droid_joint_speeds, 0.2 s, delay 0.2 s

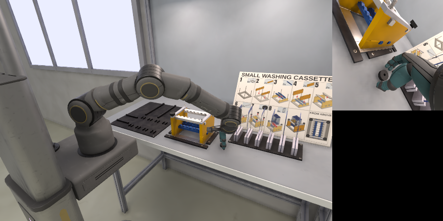R joints 70 63 22 67 23 50 -99, 428 -373 13, 0 0 -100, 91 41 0, 45, tips 12 10 104, 18 68 105, 4 68 105. Torso joints 570. Base. Camera -281 -596 502, 74 54 -40, 56 -82 -8

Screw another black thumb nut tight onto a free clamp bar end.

[0.00, 0.00, 0.00, 0.00, 0.00, 0.00, 0.00, 0.48, 0.002, 0.015, 0.000, 0.000, -0.015, 0.000, 0.000, -0.015, 0.002, 0.000, 0.000, 0.000, 0.00]
